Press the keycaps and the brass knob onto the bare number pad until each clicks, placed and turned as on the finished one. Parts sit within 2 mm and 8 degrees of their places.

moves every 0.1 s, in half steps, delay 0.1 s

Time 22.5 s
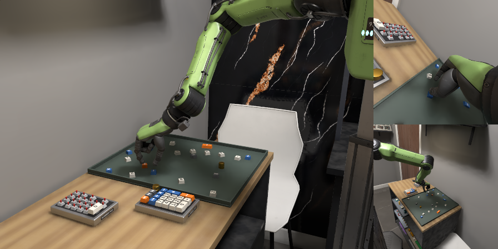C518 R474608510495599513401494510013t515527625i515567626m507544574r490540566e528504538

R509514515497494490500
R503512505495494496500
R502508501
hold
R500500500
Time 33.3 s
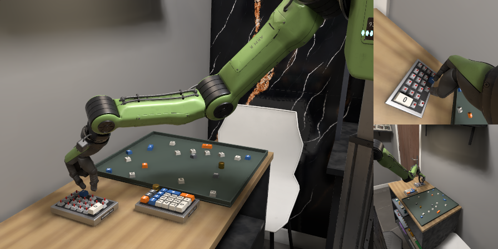C518 R438608469518598510413511549011t515529624i515565625m506543574r490540566e519553483

R501514498e500516500
hold
hold
Ri500501501
R501506498
R501494498e501486498
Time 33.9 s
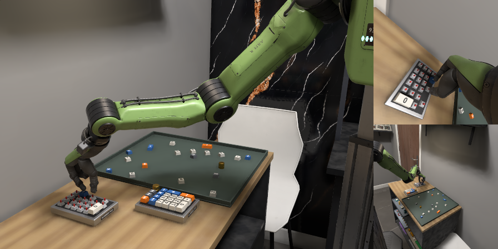C518 R438609469517598510413510549010t515529624i515564625m506543574r490540566e519556483

R501478498i500502500e501468498
R501458498i500501500e500456500
R503444500i500500499e499454502
R500442500i500499500e499452502
R500448500e499454502
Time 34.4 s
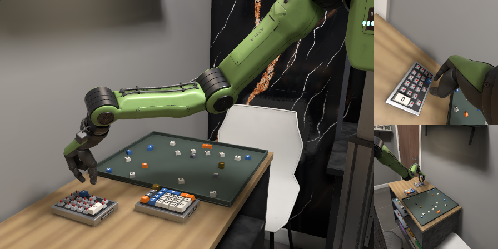C518 R439602469518598510413511549011t515529624i515565625m506543574r490540566e519548483

R500454500e500454500
R500454500e500454500
R500454500e500454500
R500460500e501456498
R500474500e501464498
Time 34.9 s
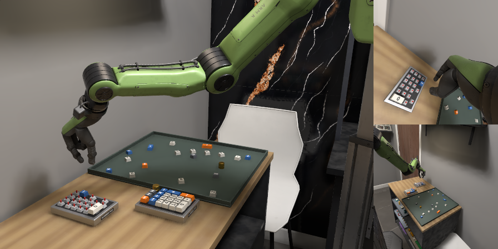C518 R438588469518598510413511549010t515529624i515564626m506543574r490540566e519535483

R500488500
hold
hold
hold
R503500502500502500500t500499500i500501500
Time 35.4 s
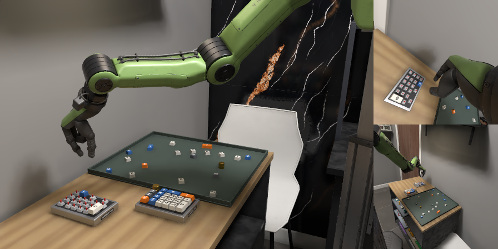C518 R438585469518598510413511549010t515529624i515564626m506543574r490540566e519531483

R514512518501504506500i500502500
R526524538503508510500
R543536559503514512500
R556540574502516517500
R564542581502516517500
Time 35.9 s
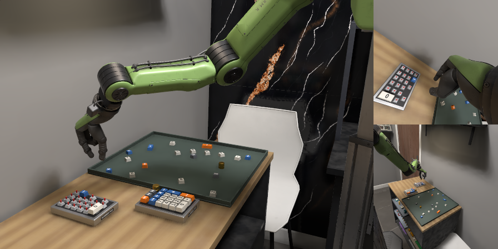C518 R445591479512599510417504556012t515528624i516566626m506543574r490540566e525533491

R564540583502516514500
R564538583500516513500
R565534582500516513500
R567532583499516512500
R569528584497516513500
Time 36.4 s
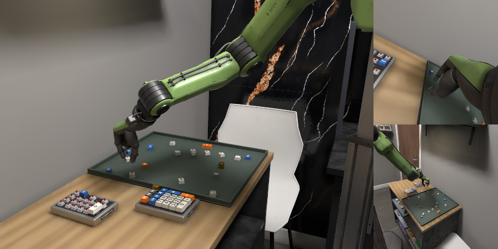C518 R461601501500600510426493567012t515528624i516566626m506543574r490540566e541531512

R569524584496516512500
R569520584494516511500
R570516586495516509500
R569512587495514509500
R569508587495514506500
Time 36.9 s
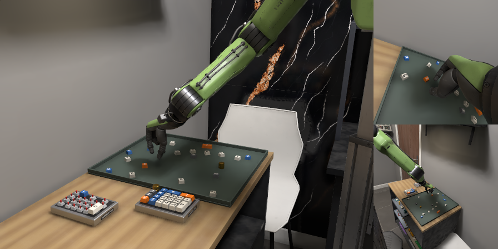C518 R480606524491599507437489577012t515528624i516566626m506543574r490540566e552520530

R570504586496514505500
R571502584495516503500
R571504584492518504500
R571508584489522504500
R568514579486524504500
